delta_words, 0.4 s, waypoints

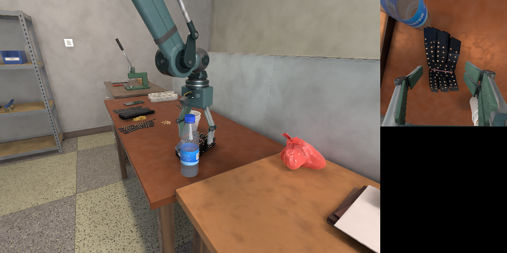R 29 341 717, 1 100 0, -80 0 60, 122. Camera 411, 0 38 92, 100 -1 0

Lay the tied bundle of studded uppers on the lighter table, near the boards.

R right 1 down 32 near 2 tipaway 0 close 40
